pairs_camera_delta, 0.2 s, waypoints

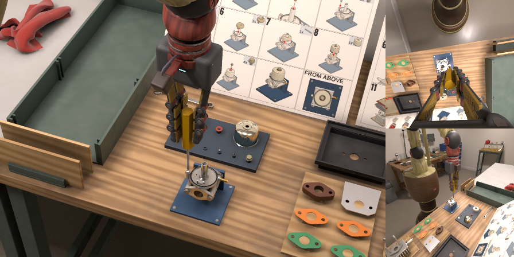R -7 1 1081, -1 70 71, -89 -33 31, 21. Base. Camera 947, 2 -70 -71

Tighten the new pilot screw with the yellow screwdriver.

position x=-1 y=+1 z=+1 rotation rx=+0.2 ry=-12.2 rz=-12.5 grip=-9 | base forward=+0 left=+0 turn_left=+0.0
